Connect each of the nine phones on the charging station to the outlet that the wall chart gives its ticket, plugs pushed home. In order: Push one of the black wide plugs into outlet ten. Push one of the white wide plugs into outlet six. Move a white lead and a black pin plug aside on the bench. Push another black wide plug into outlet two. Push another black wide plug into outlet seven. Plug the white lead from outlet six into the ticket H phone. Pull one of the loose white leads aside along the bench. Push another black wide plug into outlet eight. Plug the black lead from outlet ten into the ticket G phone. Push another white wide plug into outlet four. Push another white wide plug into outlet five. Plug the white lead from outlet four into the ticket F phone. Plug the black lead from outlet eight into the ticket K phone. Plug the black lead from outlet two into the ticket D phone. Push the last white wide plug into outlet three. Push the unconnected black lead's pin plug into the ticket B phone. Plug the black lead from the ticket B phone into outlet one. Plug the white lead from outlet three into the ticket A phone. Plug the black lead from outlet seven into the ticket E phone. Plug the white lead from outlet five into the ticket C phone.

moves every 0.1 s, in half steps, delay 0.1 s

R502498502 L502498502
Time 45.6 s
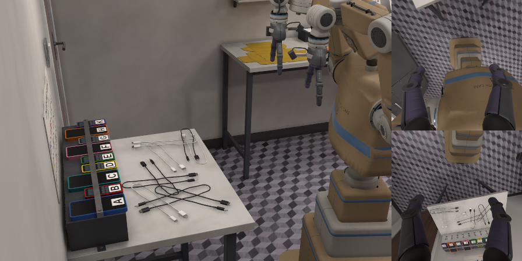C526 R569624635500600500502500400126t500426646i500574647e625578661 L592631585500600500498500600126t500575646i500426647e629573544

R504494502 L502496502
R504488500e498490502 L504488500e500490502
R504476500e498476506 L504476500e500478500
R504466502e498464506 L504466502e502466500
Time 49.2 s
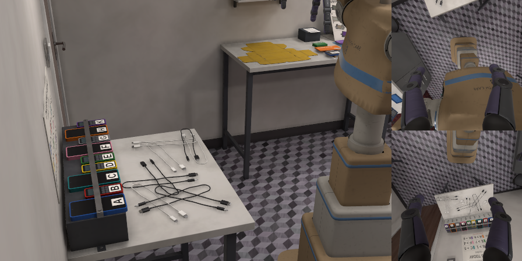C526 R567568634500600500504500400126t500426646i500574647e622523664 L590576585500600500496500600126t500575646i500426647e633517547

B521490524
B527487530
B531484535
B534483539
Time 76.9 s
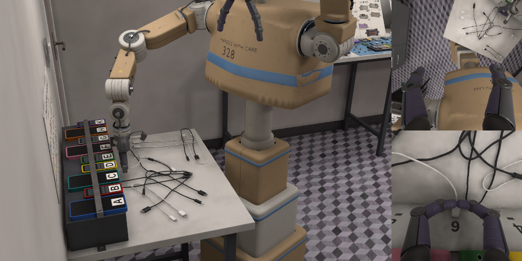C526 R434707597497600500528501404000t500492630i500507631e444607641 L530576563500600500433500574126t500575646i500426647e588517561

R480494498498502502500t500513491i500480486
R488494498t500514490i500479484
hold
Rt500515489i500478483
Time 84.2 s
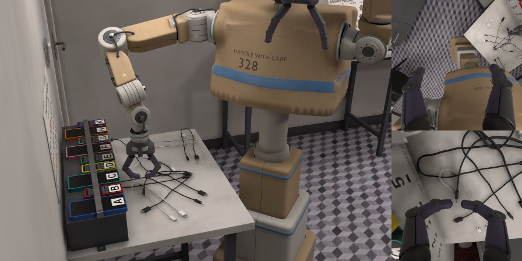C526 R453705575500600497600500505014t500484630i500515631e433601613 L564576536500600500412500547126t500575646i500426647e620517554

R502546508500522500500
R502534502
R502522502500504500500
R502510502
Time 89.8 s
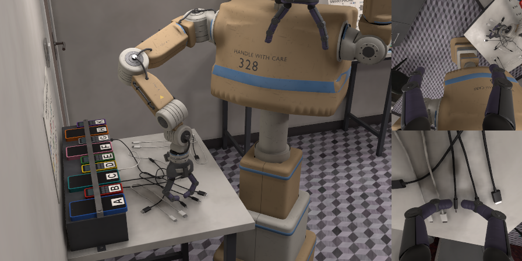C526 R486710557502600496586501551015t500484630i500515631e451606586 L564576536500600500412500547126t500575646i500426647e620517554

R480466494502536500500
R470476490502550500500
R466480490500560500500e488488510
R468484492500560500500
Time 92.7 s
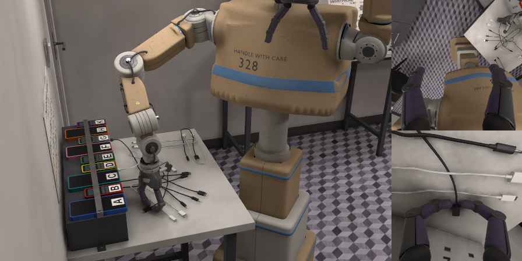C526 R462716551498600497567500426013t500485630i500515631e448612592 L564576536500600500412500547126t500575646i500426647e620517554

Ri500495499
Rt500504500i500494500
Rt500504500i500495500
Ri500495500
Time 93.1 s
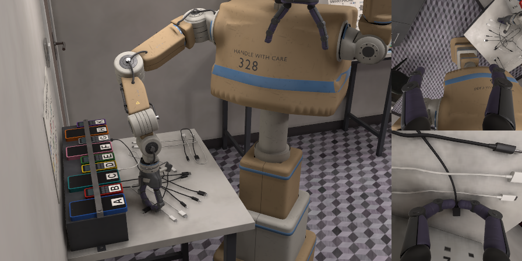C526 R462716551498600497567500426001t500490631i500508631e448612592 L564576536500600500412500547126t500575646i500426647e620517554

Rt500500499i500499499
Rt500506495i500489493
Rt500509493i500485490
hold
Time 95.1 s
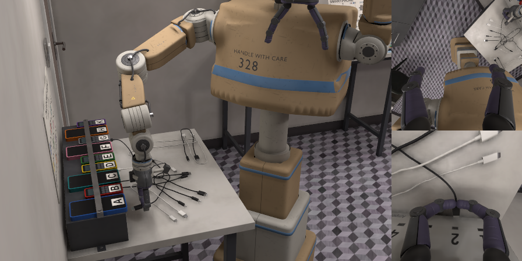C526 R456708542497600500530501404000t500491630i500506631e451610587 L564576536500600500412500547126t500575646i500426647e620517554

R488496498
hold
hold
hold
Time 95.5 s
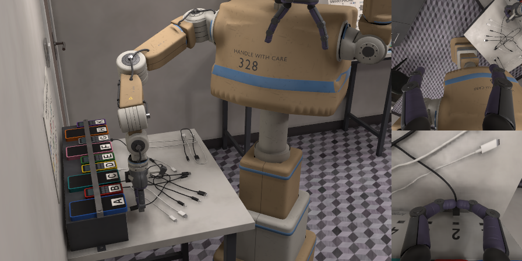C526 R455708541497600499528500404000t500491630i500506631e451610587 L564576536500600500412500547126t500575646i500426647e620517554

R504494500
R502492500
R500490500
R496490500
R494490500
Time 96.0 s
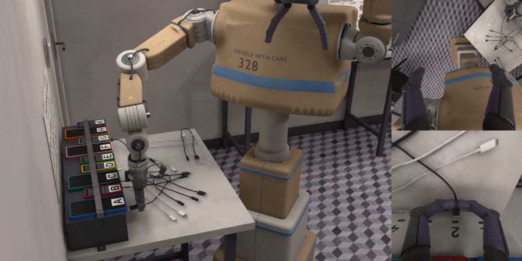C526 R454707541497600499528500404000t500491630i500506631e451609587 L564576536500600500412500547126t500575646i500426647e620517554

R492494500
R492496500
R494496498
R494496498
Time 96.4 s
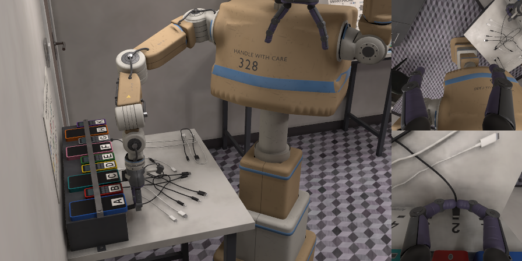C526 R452707540497600499528500404000t500491630i500506631e451609587 L564576536500600500412500547126t500575646i500426647e620517554

R494498498
R494498498
R494498498
R492498498
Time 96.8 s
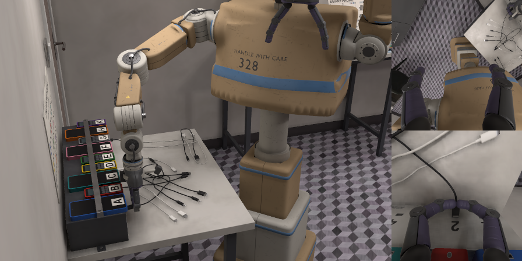C526 R451707540497600499528500404000t500491630i500506631e452609586 L565576536500600500412500547126t500575646i500426647e620517554

R490498498
R486498496
R484498496
R484496498
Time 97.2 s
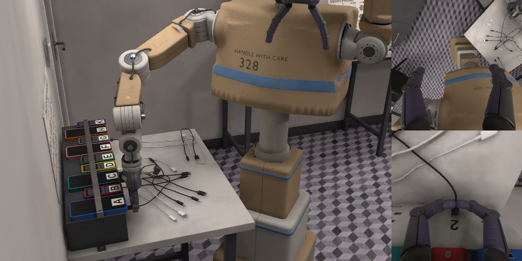C526 R450707539497600499528500404000t500491630i500506631e453609585 L565576536500600500412500547126t500575646i500426647e620517554

R484496498
hold
hold
hold
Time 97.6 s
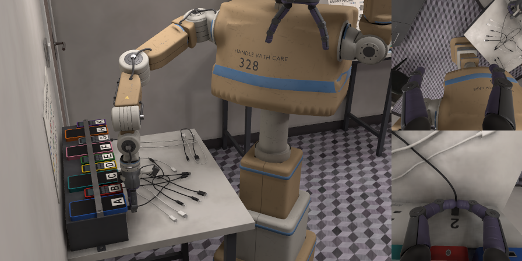C526 R449707539497600499528500404000t500491630i500506631e453609585 L565576536500600500412500547126t500575646i500426647e620517553

R498496500t500503498i500496497
R502498500t500499499i500502499
R504498500t500495500i500507500
R504494500t500494500i500509500
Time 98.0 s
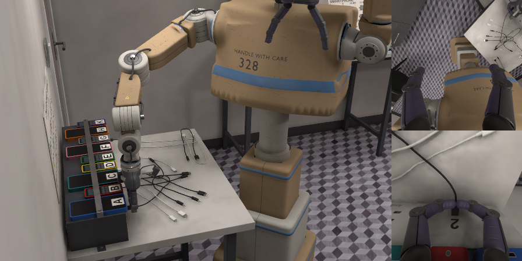C526 R449707539496600499528500404002t500489630i500507630e452609585 L564576536500600500412500547126t500575646i500426647e620517553

R508478504t500494500i500508501
R514462510500496500500t500496500
R524464526500478500500t500499500e474474518
R534472542500460500500
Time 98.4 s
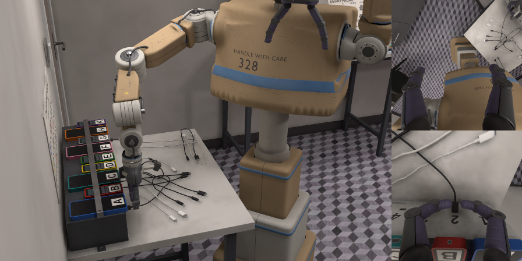C526 R452702541496600498535500406015t500483630i500515631e448605588 L564576536500600500412500547126t500575646i500426647e620517554

R536484554502448500500t500501500
R536490556502440498500
R534494556500438498500
R532496552500438500500
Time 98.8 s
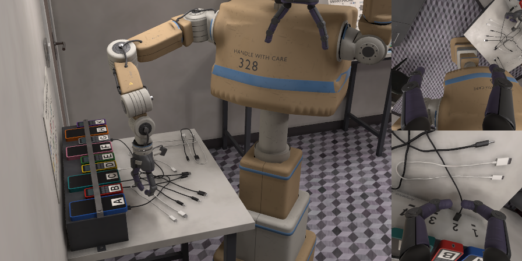C526 R459700553497600497571500429014t500484630i500515631e441603597 L564576536500600500412500547126t500575646i500426647e620517554

R530496548502438500500
R530496548502438500500
R528496546500438500500e488488518
R528496546500436500500
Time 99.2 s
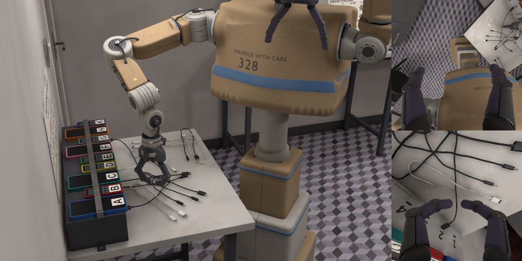C526 R465699563498600496595500469014t500484630i500515631e438601602 L564576536500600500412500547126t500575646i500426647e620517554

R528494546502436500500
R528496544502438500500
R528496544502438498500
R528496546500438498500
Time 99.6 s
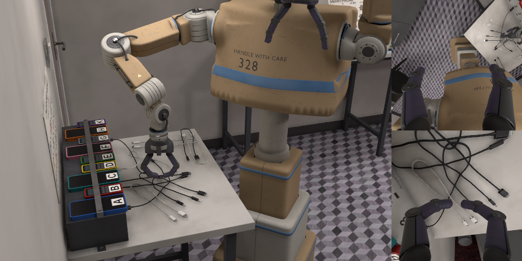C526 R470699573501600496599500517014t500484630i500515631e436600605 L564576536500600500412500547126t500575646i500426647e620517554

R528496546500438500500
R528496546500436500500
R528496546500438500500e498496506
R530496548500438500500
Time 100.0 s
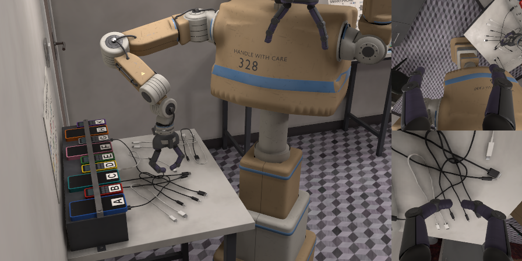C526 R476699583503600497580500560014t500484630i500515631e435600608 L564576536500600500412500547126t500575646i500426647e620517554

R532496552500436500500
R534498556502436500500
R534500556502440500500
R532502554500446500500
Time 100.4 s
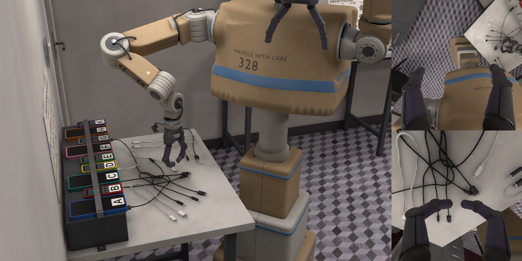C526 R482699594504600499544500590014t500484630i500515631e435602609 L564576536500600500412500547126t500575646i500426647e620517553

R524510540500462500500
R518516526500476500500
R510512512500488500500
R504502504500496500500
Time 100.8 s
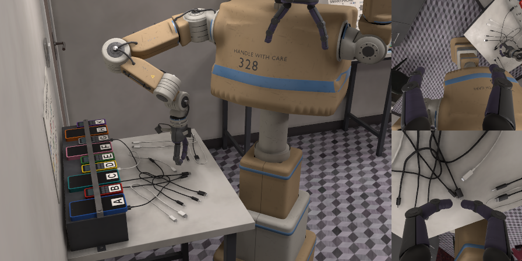C526 R486702601504600499524500597014t500484630i500515631e436607610 L564576536500600500412500547126t500575646i500426647e620517553

hold
hold
R498520502496508502500
R492544504494516504500
R492552506494516504500
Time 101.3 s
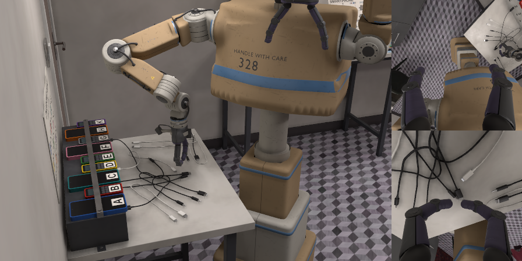C526 R485705601503600498528501596014t500484630i500515631e436610614 L564576536500600500412500547126t500575646i500426647e620517553

R496548504494512502500e502528526
R498534504496506502500
R500522502
R502510500
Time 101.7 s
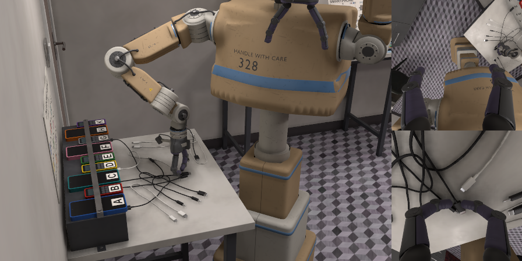C526 R484715601501600495535505594014t500484630i500515631e437615617 L564576536500600500412500547126t500575646i500426647e620517554

R502500500498500500500
hold
Rt500505500i500495500
hold
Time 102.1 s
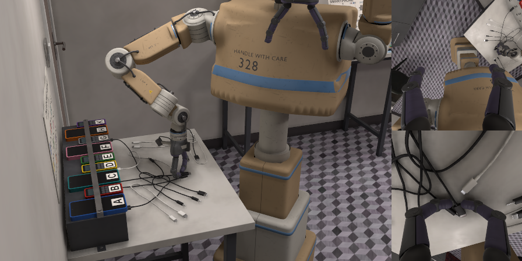C526 R484716601501600494535505594014t500484630i500515631e436615618 L564576536500600500412500547126t500575646i500426647e620517554

R504498500i500495500
Rt500501500i500499500
Rt500502498i500494497
Rt500502498
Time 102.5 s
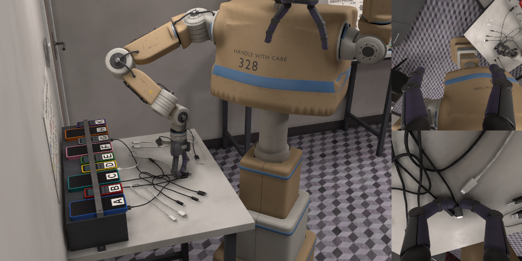C526 R484716601501600494535505594006t500489630i500511631e437615618 L564576536500600500412500547126t500575646i500426647e620517554

Rt500502498
Rt500502499i500496498
Rt500503499i500496498
Ri500495498
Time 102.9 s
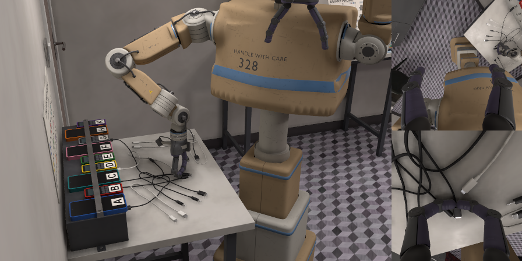C526 R484716601501600494535505594000t500490628i500507629e437615618 L564576536500600500412500547126t500575646i500426647e620517554

Rt500504498i500494497
R502496502t500505498i500493497
R496486504i500492496
R488476506500502500500t500506497i500491495
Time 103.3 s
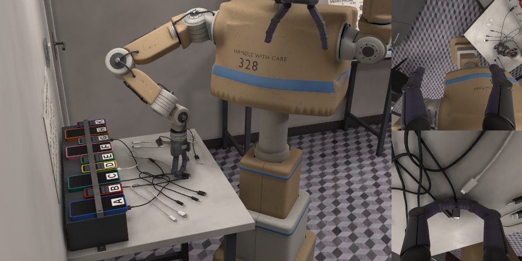C526 R484716601501600494535505594000t500491629i500507629e436615618 L564576536500600500412500547126t500575646i500426647e620517554

R482472508500512500500t500507496i500490494
R480470510500526500500t500508495i500489493
R472470510500540500500
R468470512502552500500
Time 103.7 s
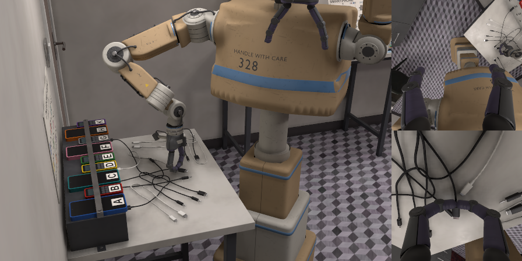C526 R479710603501600494547505588000t500491630i500507630e433609625 L564576536500600500412500547126t500575646i500426647e620517554

R466474514502556500500t500509495i500488493
R466478512502558500500t500509494i500486491
R466484512502560500500t500510493i500485490e490474530
R466488512500558500500t500511493i500484489
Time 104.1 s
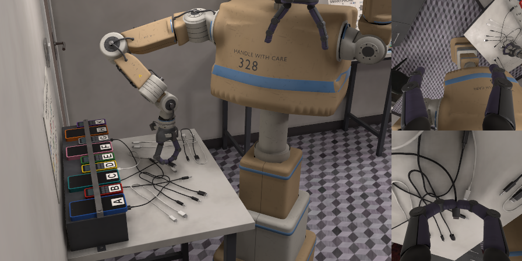C526 R471705605499600495580504560000t500491630i500507630e431604632 L564576536500600500412500547126t500575646i500426647e620517553

R466490510500558500500i500483489
R468490510500558498500t500512492
R468492510502560498500i500482488
R468494510500560500500t500513491i500481487
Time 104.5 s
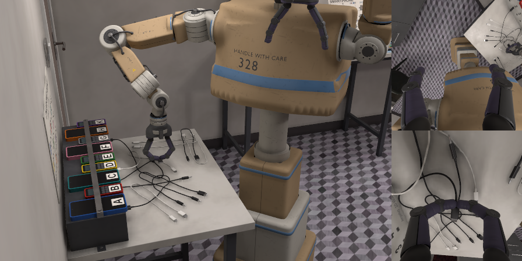C526 R463703608498600496598503520000t500492630i500506630e430600640 L564576536500600500412500547126t500575646i500426647e620517553

R468496508500558500500i500480486
R468496510500558500500t500514490i500480485
R466496510500560500500i500479484
R466496510500558500500t500515489i500478484
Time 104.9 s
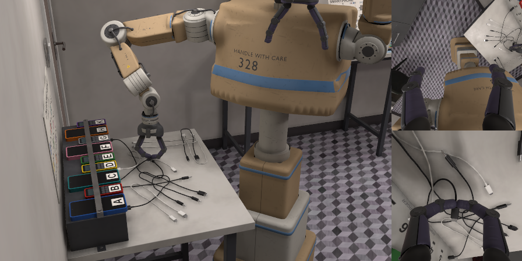C526 R455703610497600497597502475000t500492630i500506630e431599646 L564576536500600500412500547126t500575646i500426647e620517553

R468496510500558498500i500478483
R466496508498558500500t500516488i500477482
R464498510498558500500
R464498510498558500500t500517487i500476481
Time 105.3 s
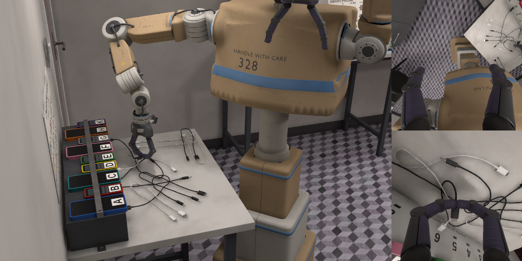C526 R447703611497600498577501436000t500492630i500506631e431597651 L564576536500600500412500547126t500575646i500426647e620517553

R460500510500558500500t500514490i500480485
R458502510500558500500t500511492i500484489
R462508508498550500500t500513491i500481487
R470514506498540500500t500514490i500479485
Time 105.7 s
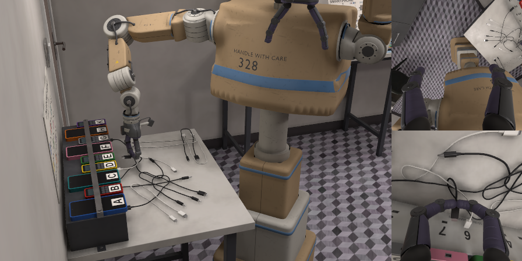C526 R438704613497600499542500409000t500492631i500506631e432597653 L564576536500600500412500547126t500575646i500426647e620517553

R480516502500524500500i500480485e496502486
R490518500t500510493i500485490e494500482
Rt500509494i500487492e498504490
R502500500500500502500
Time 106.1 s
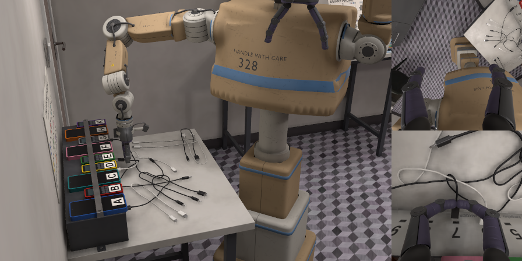C526 R434708613497600499528500404000t500492631i500506631e431597651 L564576536500600500412500547126t500575646i500426647e620517553

hold
hold
hold
R504500500
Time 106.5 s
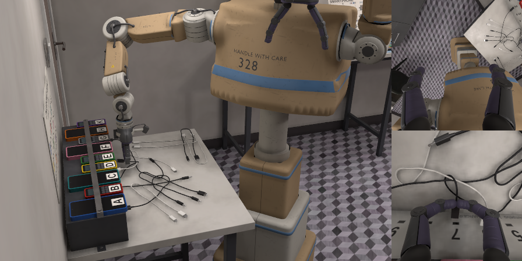C526 R434708613496600499528500404000t500492631i500506631e432597651 L564576536500600500412500547126t500575646i500426647e620517553

R504502498
R500502496
R494500496
R492500496
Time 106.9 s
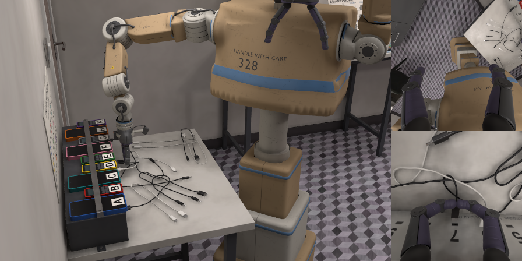C526 R433709613496600499528500404000t500492631i500506631e431598649 L564576536500600500412500547126t500575646i500426647e620517553

R494498496
R494496498
R494494498
R494494500
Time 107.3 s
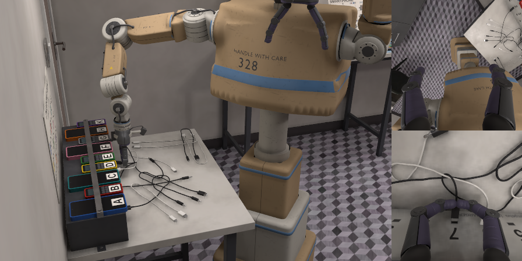C526 R431709612496600499528500404000t500492631i500506631e431598649 L564576536500600500412500547126t500575646i500426647e620517553

R496490500
R494488500t500510493i500485490
R492488500t500512492i500482488
R490486498t500513490i500480485
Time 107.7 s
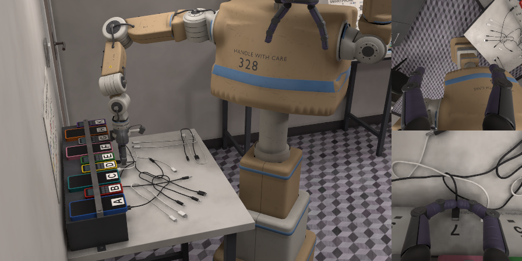C526 R431708612497600500528501404000t500492631i500506631e431598650 L564576536500600500412500547126t500575646i500426647e620517553

R488488496t500515488i500477482
R486492494t500517487i500475480
R482492492t500518486i500474478
R480492492
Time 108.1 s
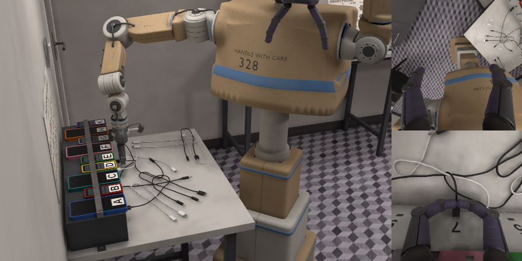C526 R429707612497600500528501404000t500493631i500507632e431597649 L565576536500600500412500547126t500575646i500426647e620517553

R486494494
hold
hold
R486494494
hold
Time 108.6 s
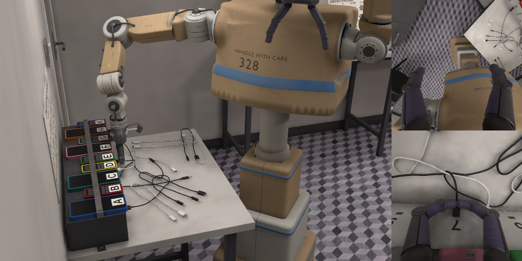C526 R429707612498600500528501404000t500493631i500507632e431597649 L565576536500600500412500547126t500575646i500426647e620517553

R492494496t500515487i500476480
R500496500t500506493i500487489
R504496502t500495499i500502497
R506496502t500491500i500508499
R508486504t500491501i500510500
